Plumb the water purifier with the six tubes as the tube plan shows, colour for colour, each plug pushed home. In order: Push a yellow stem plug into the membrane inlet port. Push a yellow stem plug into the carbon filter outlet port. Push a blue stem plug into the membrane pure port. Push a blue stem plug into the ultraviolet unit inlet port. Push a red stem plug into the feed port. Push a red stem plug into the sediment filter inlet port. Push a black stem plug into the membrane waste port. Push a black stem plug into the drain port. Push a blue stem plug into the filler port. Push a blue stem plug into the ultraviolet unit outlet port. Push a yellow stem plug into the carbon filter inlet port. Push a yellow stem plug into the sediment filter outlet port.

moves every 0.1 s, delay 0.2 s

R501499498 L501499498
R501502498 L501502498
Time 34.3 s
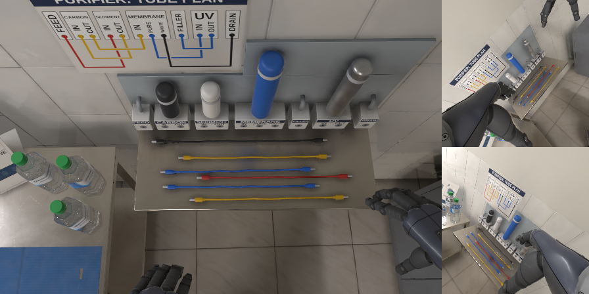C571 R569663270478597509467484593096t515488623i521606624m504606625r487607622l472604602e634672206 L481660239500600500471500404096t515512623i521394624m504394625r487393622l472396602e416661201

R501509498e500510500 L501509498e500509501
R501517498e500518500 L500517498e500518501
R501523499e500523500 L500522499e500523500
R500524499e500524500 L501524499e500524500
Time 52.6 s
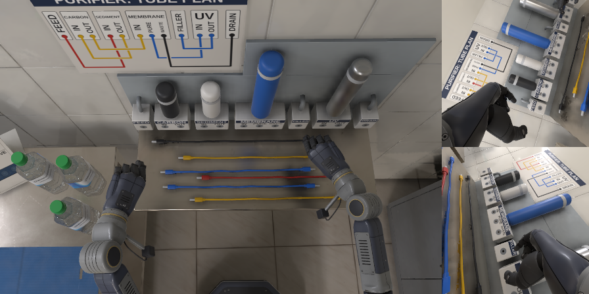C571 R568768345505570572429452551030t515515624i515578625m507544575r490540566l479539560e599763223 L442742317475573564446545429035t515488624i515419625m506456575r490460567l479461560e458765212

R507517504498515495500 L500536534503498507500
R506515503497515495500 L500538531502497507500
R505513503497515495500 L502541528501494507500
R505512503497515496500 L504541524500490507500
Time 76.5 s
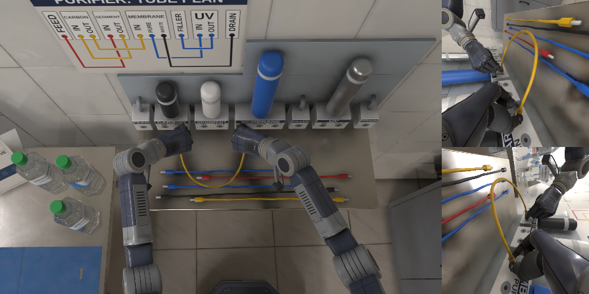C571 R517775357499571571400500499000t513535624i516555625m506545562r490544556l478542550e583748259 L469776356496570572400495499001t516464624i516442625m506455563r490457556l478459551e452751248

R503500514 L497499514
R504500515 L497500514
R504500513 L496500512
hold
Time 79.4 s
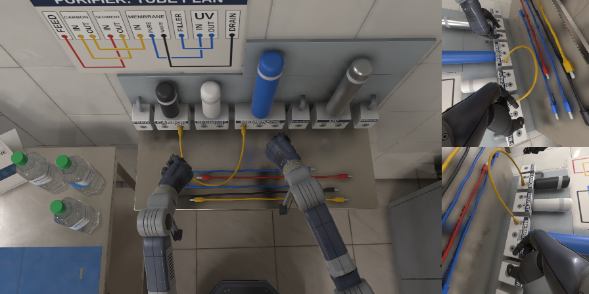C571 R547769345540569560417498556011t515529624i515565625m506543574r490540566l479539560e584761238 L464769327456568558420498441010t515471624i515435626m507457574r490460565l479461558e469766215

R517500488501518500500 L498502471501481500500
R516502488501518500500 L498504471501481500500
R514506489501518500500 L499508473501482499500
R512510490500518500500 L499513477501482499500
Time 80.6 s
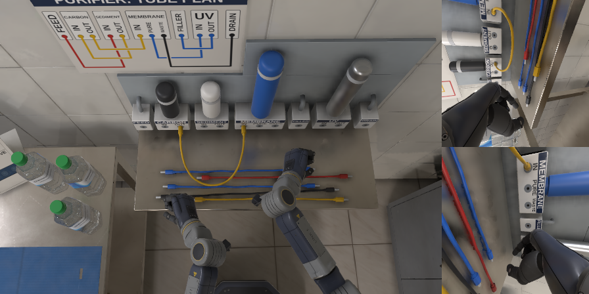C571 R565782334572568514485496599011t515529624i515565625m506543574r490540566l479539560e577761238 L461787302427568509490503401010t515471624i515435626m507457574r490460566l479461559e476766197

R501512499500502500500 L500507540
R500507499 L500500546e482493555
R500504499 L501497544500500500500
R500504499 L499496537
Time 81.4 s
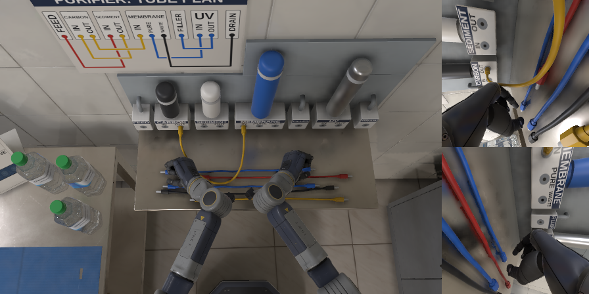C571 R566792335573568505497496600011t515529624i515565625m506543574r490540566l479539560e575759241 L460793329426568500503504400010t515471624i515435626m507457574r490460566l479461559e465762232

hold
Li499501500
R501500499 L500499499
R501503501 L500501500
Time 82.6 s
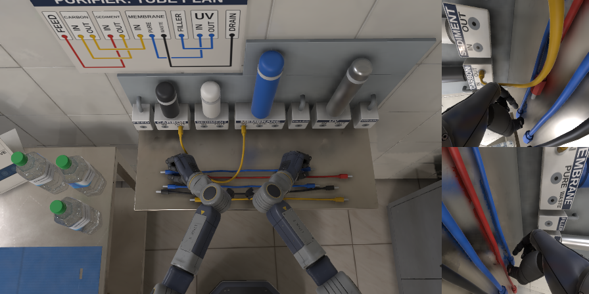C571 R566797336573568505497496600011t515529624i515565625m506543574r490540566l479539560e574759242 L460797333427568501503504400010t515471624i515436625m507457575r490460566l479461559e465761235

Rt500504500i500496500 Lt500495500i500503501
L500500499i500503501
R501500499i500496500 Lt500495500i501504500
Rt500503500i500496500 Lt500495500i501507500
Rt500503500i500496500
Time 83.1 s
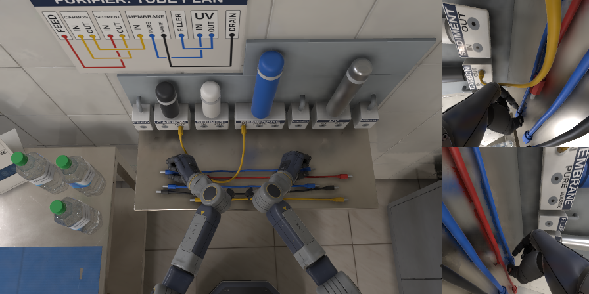C571 R566798336573568506497496600007t515531624i515563625m506543574r490540566l479539560e574759242 L460798333427568501503504400006t515467624i515437626m507457575r490460566l479461559e465761235

Rt501503500i501495500 Lt500497499i500504499
Rt501501499i501497499 Lt501484495i503516494m500500498r500499498l500500499
Rt501512496i502487495m500500498r500500498l500501498 Lt503473490i505526489m500500497r500500497l500500497
Rt503522491i504478490m500500497r500500497l501500497 Lt503469486i506530486l501500497
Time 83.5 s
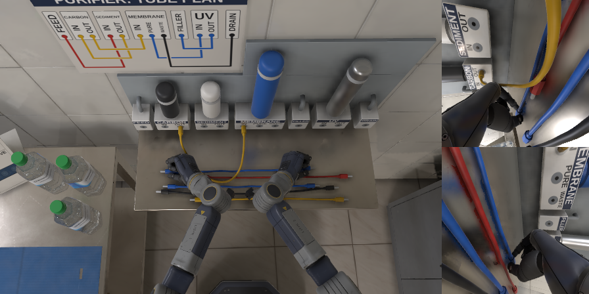C571 R566798336573568506496496600003t515533624i516560626m506543574r490540566l479539560e574759242 L460797333427568501503504400002t515465625i515440626m507457575r490460566l479461559e465761235

Rt503527489i505475488 Lm500500497r500500497
Rm500500497r500500497l501500497 Lm500500497r500500497l501499498
Rm500500497r500500497 Lm500500497l500500498
Rm500500497l501500497 Lt504471487m500500497r500500497l500500498
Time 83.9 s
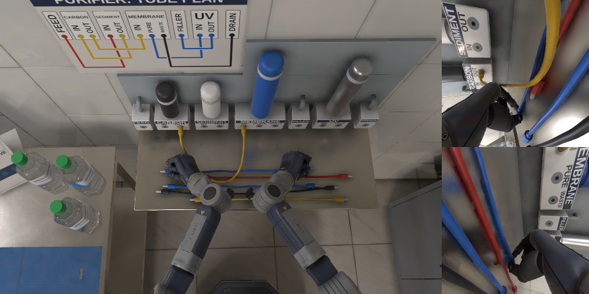C571 R566798336573568506497496600001t515534623i516557625m506544572r490540563l479539557e574759242 L460798333427568501503504400000t515463624i516441626m507456572r491460563l479461556e465761235

Rm500500497r500500497l500500498 Lm500500497l500500498
R500499499 Lm500500497r499499497l500499498
R500491495m500500497r500501497l500501498 L500491494
R500479489 L500479487m500500497l500499498
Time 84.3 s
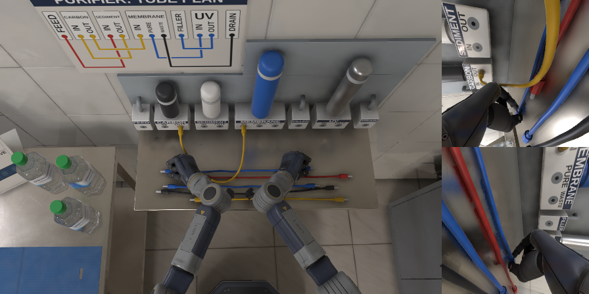C571 R566798336573568506497496600001t515535623i516557625m507544568r491540560l479539554e574759242 L460798333427568501503504400000t515463624i516441626m507456567r491460559l479460554e465761235

R501477476m500500497l500501498 L501478472
R501484462 L501484456m500499497r500499499
R502486460500498499500m500501498r499501499l500501499 L502486453500503500500
R504482466500494499500 L503482460500506501500
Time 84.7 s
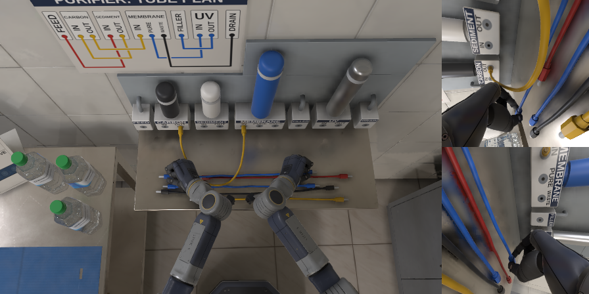C571 R566791329573568506496495600001t515535623i516557625m507544565r491541557l479540552e575761238 L461791324427568501502504400000t515463624i516441626m507456564r490459557l478459552e466763229

R504481477499489500500 L505480473499511501500r500499499l500499499
R504480487499484500500m500500499r500501499l500501499 L506480485499516501500
R505479494499482499500 L508479493499518500500
R506479497499482499500 L510478497499519500500
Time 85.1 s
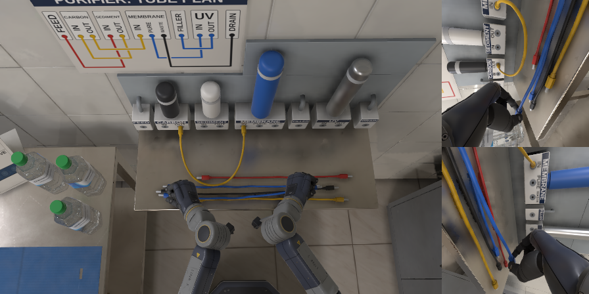C571 R567784317572568513487496599001t515535623i516557625m507545564r490542557l479541551e579765224 L462784310427568509492504400000t515463624i516441626m507455563r490459557l478459551e471766209

R506480501499482500500 L513479501500519501500
R506481504500482500500 L516481506500519501500
R507484509500481500500 L519484511499519500500
R508488513499481499500 L521488516499519500500
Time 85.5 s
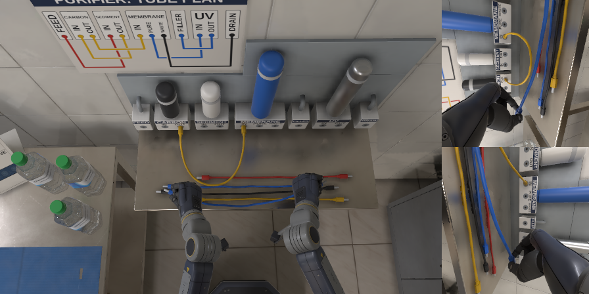C571 R569775317566568531460497592001t515535623i516557625m507545563r490542556l478542551e581766214 L467775310432568528465503407000t515463624i516441626m507455563r490458556l478458551e474766201

R508492515499481499500 L523492519499519500500
R507495516500481500500 L525496520500519500500
R507497516500481500500 L527498520500519500500
R508499516500482500500 L529499520499519500500
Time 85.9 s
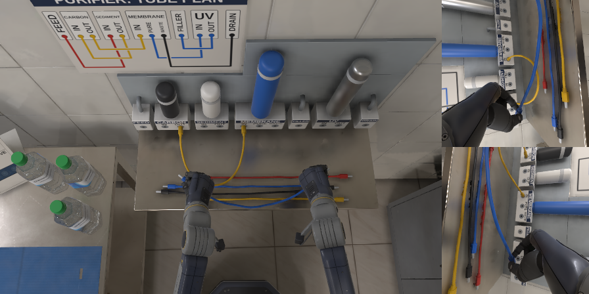C571 R572770324554568550433499574001t515535623i516557625m507545563r490542556l478542551e582766213 L478769319444568547437502423000t515463624i516441626m507455563r490458556l478458551e471766208

R507500517499481500500 L531499520499519499500
R507499517499481500500 L532499521500519499500
R507500517500481500500e515495523 L534500521500520500500e484492532
R507501517500481500500 L537500521499520500500
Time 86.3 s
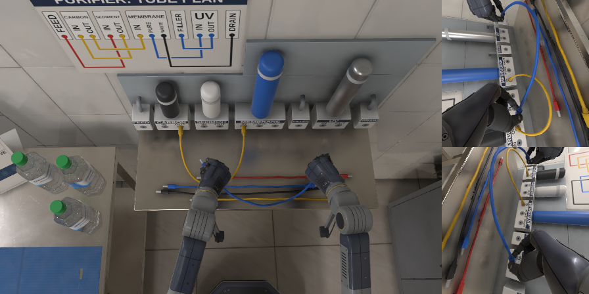C571 R574769332538569562415499553001t515535623i516557625m507545563r490542556l478542551e583766219 L491769329460569560417501444000t515463624i516441626m507455563r490458556l478458551e467765218

R507501517499481500500 L537501521499519500500
R505502518499481500500 L540503521500519499500
R505504518499481500500 L541504521500519499500
R505505518500481500500 L541506520499519500500
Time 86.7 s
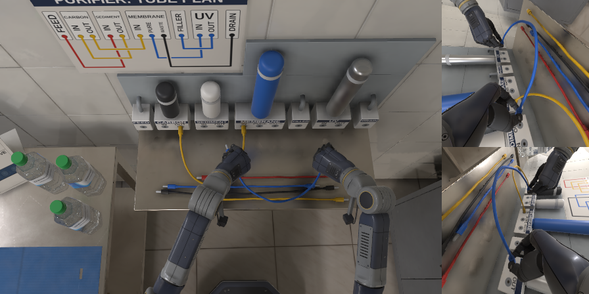C571 R577770341519569569404500527001t515535623i516557625m507545563r490542556l478542551e590763229 L508770339479569569405500470000t515463624i516441626m507455563r490458556l478458551e461761233

R504506517500484500500 L536507518499517500500
R502507515500487500500 L529507515500514499500
R500507512500492500500 L518507512500508499500
R499506509 L507507510
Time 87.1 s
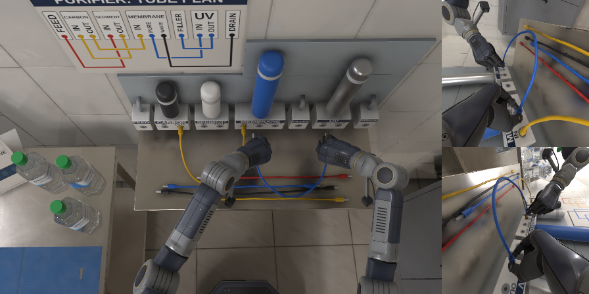C571 R578773348503570572400500504001t515535623i516557625m507545563r490542556l478542551e596757241 L524772347495570571400499494000t515463624i516441626m507455563r490458556l478458551e460753249

R499504506 L500504506
hold
hold
hold
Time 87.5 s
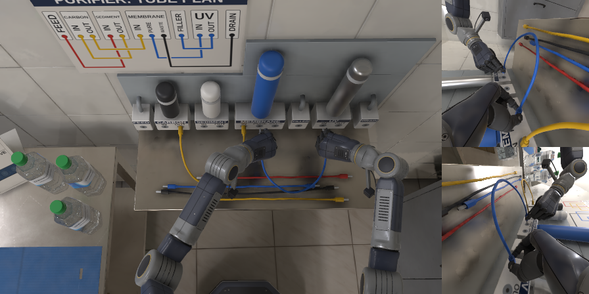C571 R578776353498570572400500496001t515535623i516557625m507545563r490542556l478542551e598754246 L529775352501571571400500501000t515463624i516441626m507455563r490458556l478458551e462749254

hold
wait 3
R499499501 L499500501
R499499504 L499500504500501500500
R499499506 L499499505
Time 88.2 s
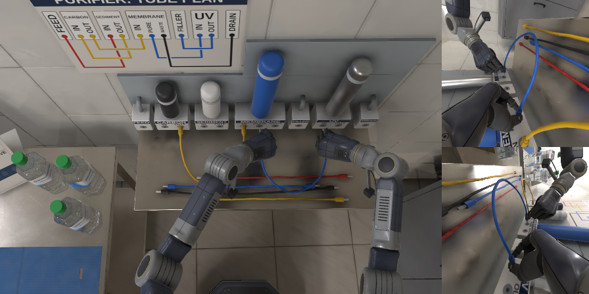C571 R578776353498570572400500497001t515535623i516557625m507545563r490542556l478542551e598754246 L529776352501570571400500501000t515463624i516441626m507455563r490458556l478458551e462749254

R499499506 L499499505
R499499505 L499499504500499500500
R499499504500501500500 L500499504500498500500
R500499503 L500498504500498500500
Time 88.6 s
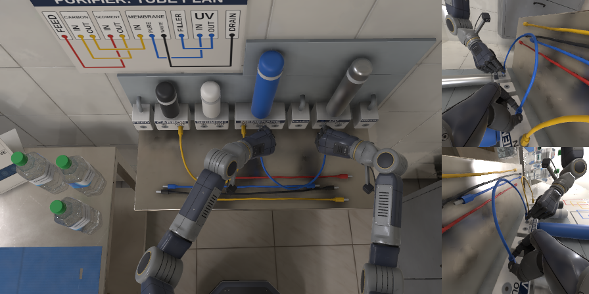C571 R578776356498570572400500497001t515535623i516557625m507545563r490542556l478542551e598753249 L529776355501571571400500501000t515463624i516441626m507455563r490458556l478458551e462748256

R500499504500502500500 L499498504500498500500
R500499504 L499500504501498500500
hold
hold
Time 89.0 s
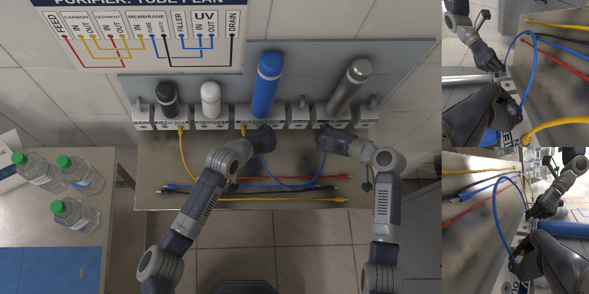C571 R577776357499570571400500499001t515535623i516557625m507545563r490542556l478542551e598752250 L529775356499571571400500499000t516463625i516441626m507455563r490458556l478458551e463747258

hold
R501499505 L498499504
R501499509t505531485i506470484r500501500 L498499508t503465483i507535482r500499500
R502499511t505532484i506469483 L497499512t504464481i508536480
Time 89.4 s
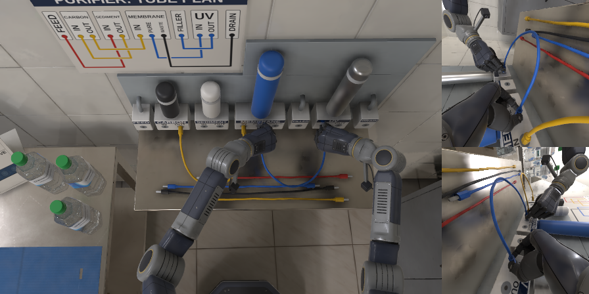C571 R577776358499570571400500499001t515535623i516557625m507545563r490542556l478542551e598751250 L529776357499570571400500498000t516463625i516441626m507455563r490458556l478458551e463747258

R502499514 L497500514
R503500515i506468483 L497500515i507536480
R503500513 L496500514t503464481
R503500511
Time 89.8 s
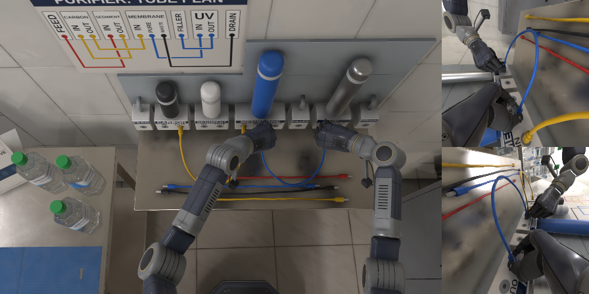C571 R577775360499571571400500498000t517536623i517558625m507545563r490543556l478542551e598749253 L529775359499571571400500498000t517463624i516441626m507455563r490457556l478458551e464745260

hold
hold
R502500506 L497500506
R501500501t501524490i504475488 L499500501t501472488i504528487
R501500499t500508497i501491497 L500500499t500490497i501510497
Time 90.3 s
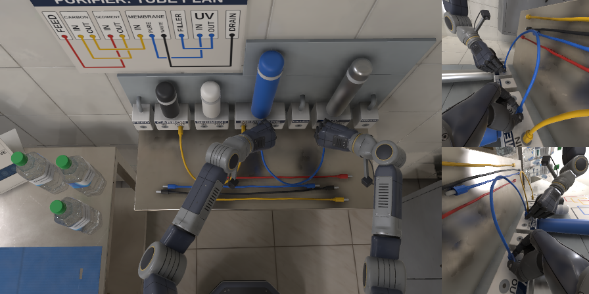C571 R578775360498571571400500498000t518536623i517558625m507545563r490543556l478542551e598748255 L529775359499571570400500499000t518463624i517441626m507455563r490457556l478458551e465744261

R500499497t500499500i500501500 L500499498t501501500i500499500
Rt501498500i500502500 L500499498t501502500i500498500
Rt501497500i500503500 L500499498500500500500t501503500i500497500
Rt501497500i500503500 Lt500503500i499496500
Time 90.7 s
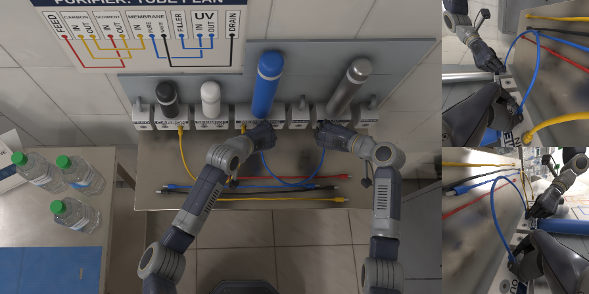C571 R577775360499570571400500499002t517535623i516559625m507545563r490543556l478542551e598750252 L529775359499570571400500498002t517464625i517440626m507455563r490457556l478458551e464746259

R500497497 L499498497t499506499i499495499m500501505r500500503l500502504
R500491493500501500500t500499500 L497491493500499500500t498505499i499497499m500501504r500501504l500501503
R502485488500503500500t499499501i500501500m500499505r500498504l500498504 L494485488500496500500t498503500i499499500m500501508r500502507l501502506
R505485480501510500500t498498501i499501500m500498507l500499503 L485486479500490500500
